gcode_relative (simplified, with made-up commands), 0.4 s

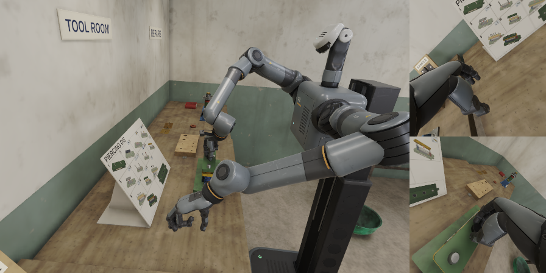R 495 4 141, 3 0 -100, 33 -94 1, 23, tips 16 26 124, 25 65 124, 6 65 125, -13 40 66. L 520 421 113, 0 0 -100, -100 -4 0, 65, tips 17 -6 123, 27 -87 125, 6 -87 125, -13 -40 66. Base. Camera 451 976 633, 7 -92 -38, -99 -10 6

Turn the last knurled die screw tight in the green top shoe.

T1 G91 G1 X-1.2 Y-0.3 Z-0.1 A0.1 B0.2 C-1.7 S17.1
T1 M100 (thumb) 0.8 8.3 -1.8
T1 M100 (index) -0.2 -2.2 0.0
T1 M100 (middle) 0.0 -2.8 -1.2
